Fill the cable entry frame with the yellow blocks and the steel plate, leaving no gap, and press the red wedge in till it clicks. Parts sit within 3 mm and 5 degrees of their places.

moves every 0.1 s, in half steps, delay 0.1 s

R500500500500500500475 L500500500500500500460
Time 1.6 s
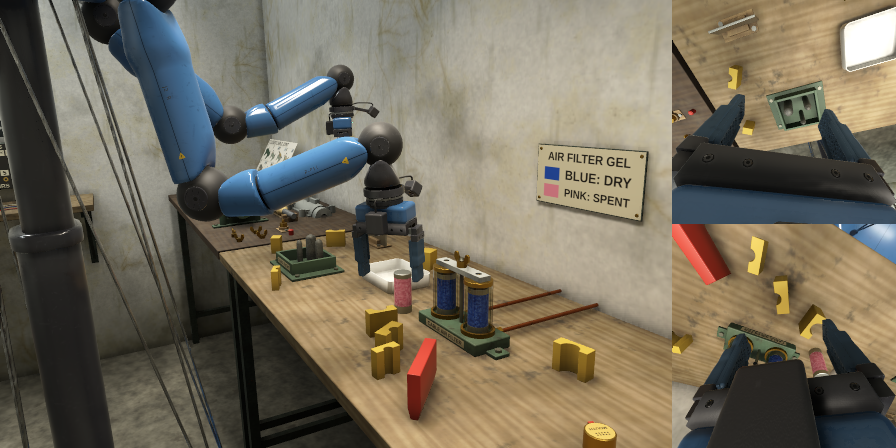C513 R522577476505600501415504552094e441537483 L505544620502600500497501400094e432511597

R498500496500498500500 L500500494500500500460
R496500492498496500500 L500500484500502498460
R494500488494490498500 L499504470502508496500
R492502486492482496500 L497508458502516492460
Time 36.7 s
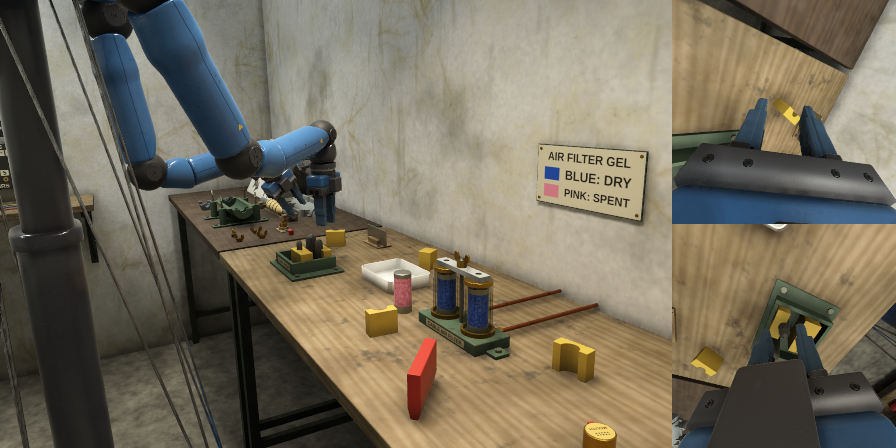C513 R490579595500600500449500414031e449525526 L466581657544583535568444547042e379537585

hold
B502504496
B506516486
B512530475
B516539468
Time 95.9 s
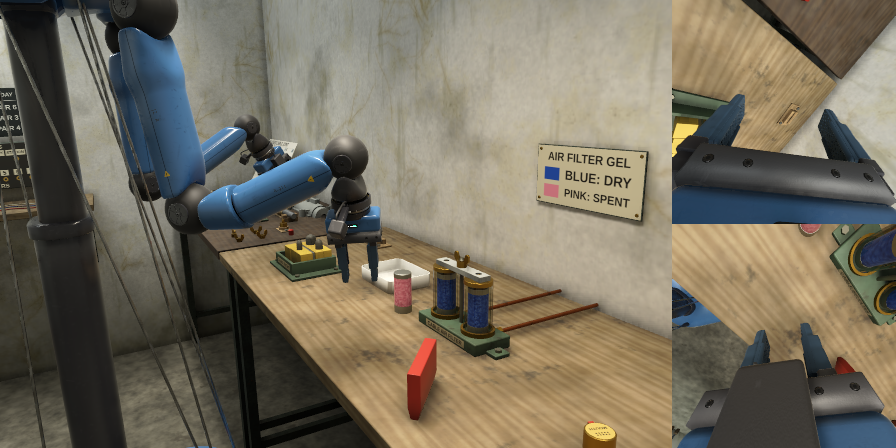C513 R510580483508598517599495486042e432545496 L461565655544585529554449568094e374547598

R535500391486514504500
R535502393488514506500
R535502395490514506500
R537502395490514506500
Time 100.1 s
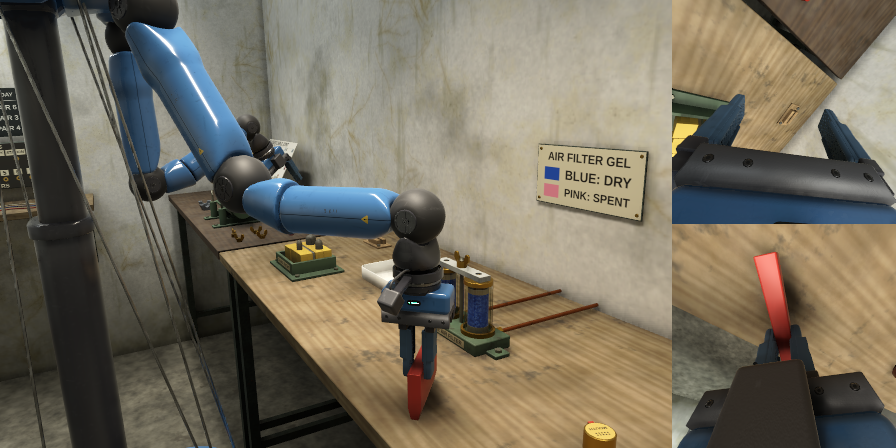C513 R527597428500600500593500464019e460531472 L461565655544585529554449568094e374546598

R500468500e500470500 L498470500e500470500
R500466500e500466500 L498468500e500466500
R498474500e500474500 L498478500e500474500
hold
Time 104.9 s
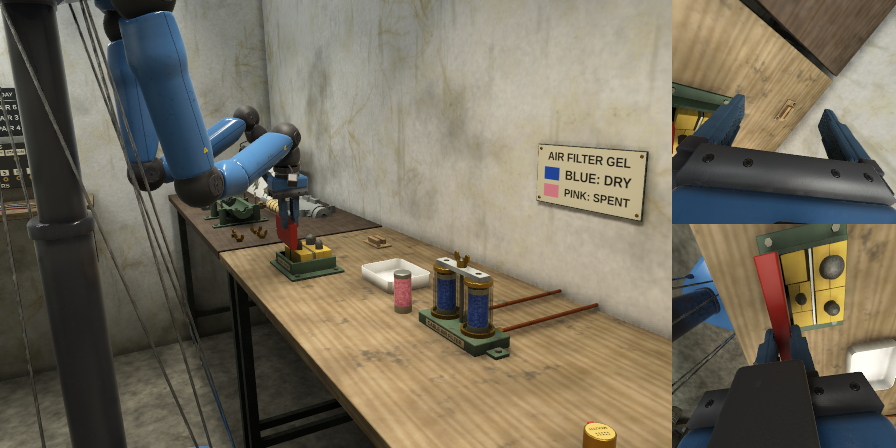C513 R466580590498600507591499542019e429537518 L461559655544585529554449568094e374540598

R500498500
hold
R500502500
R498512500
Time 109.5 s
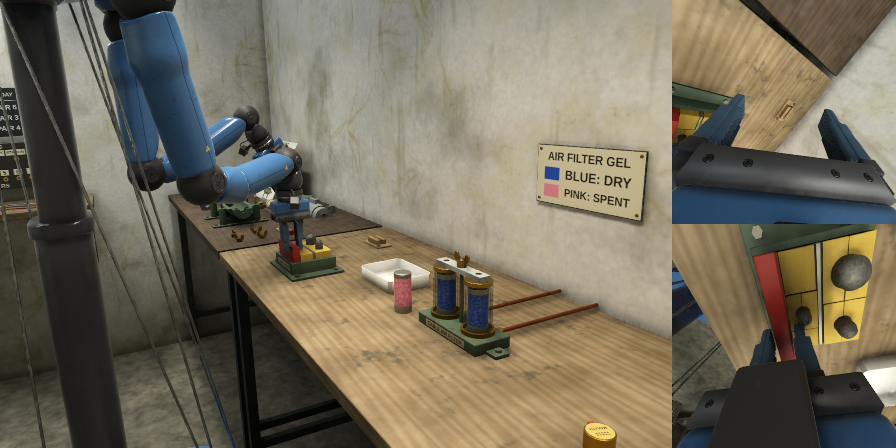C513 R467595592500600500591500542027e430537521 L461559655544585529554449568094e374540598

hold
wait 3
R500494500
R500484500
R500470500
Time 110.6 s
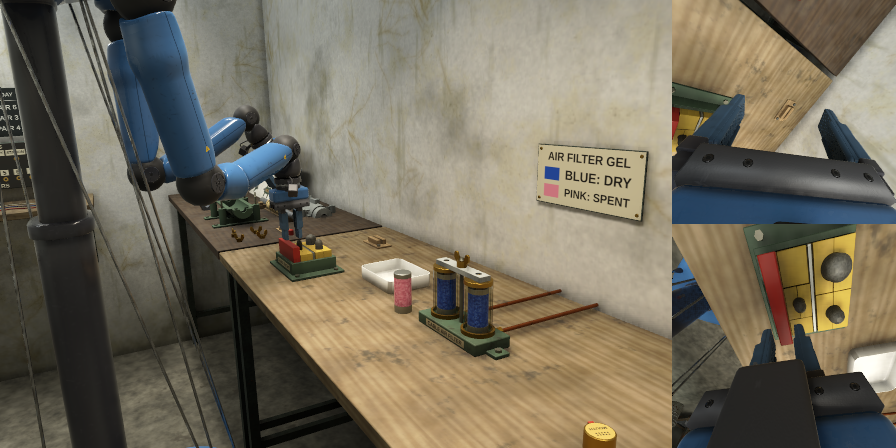C513 R468586591502600501592498540027e429537520 L461559655544585529554449568094e374540598

R555478450515522480540
R564486442519524481540
R568492440519524481540
R570496440521524479540
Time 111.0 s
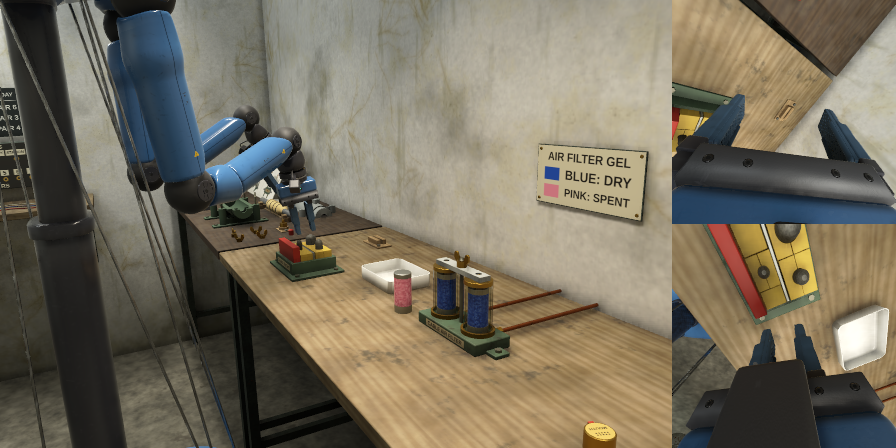C513 R481580579518598512596480521042e424539507 L461559655544585529554449568094e374540598

R570498440521524479540
R566500442521524481530
R562502444521522483500
R553502449520518485500
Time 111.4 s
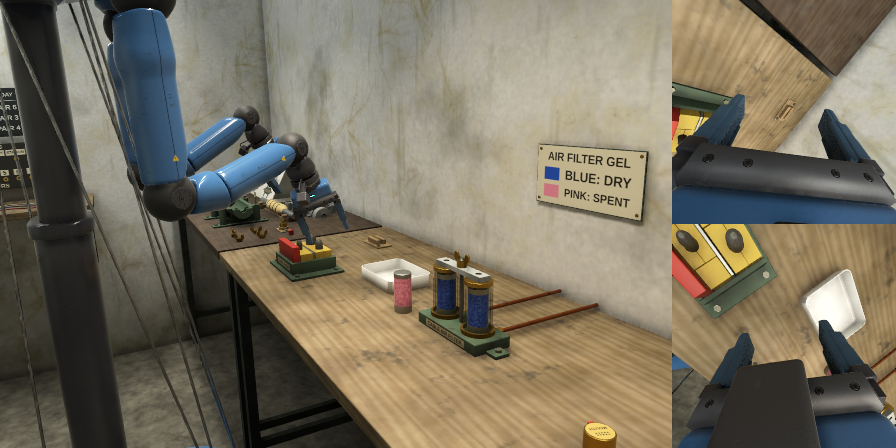C513 R496580566535591522593464500094e417540498 L461559655544585529554449568094e374540598

R545502459516514488500
R533502471510510492500
R521502481506506496500
R512502490
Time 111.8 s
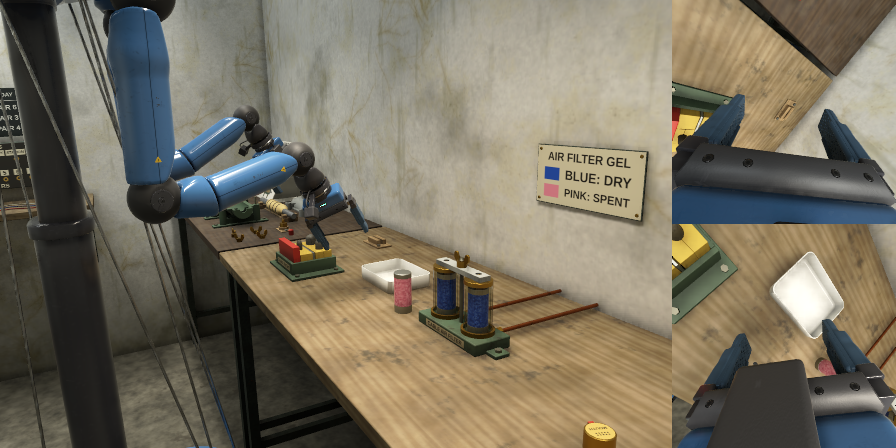C513 R504580558543586528590459487094e414540496 L461559655544585529554449568094e374540598

R506502496500500498500
R500500500
hold
hold
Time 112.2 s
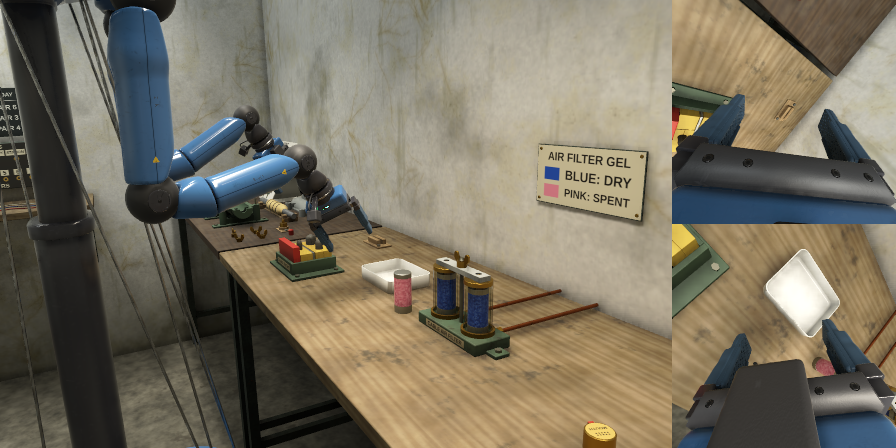C513 R506581557545585529589458486094e413540496 L461559655544585529554449568094e374540598

hold
hold
hold
hold
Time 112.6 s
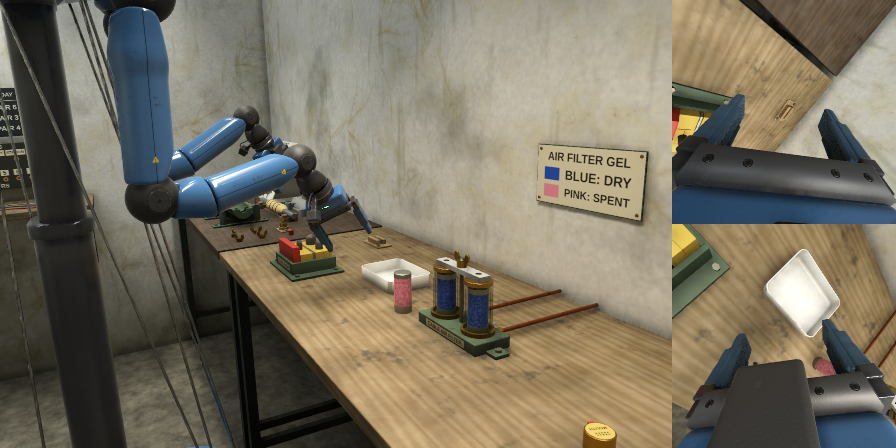C513 R505580557545585529589458486094e413540496 L461559655544585529554449568094e374540598

hold
hold
hold
hold
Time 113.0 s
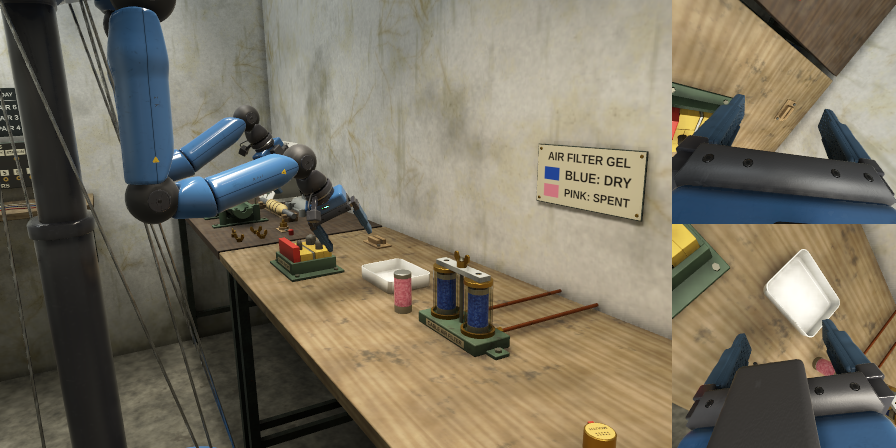C513 R505580557545585529589458486094e413540496 L461559655544585529554449568094e374540598

done
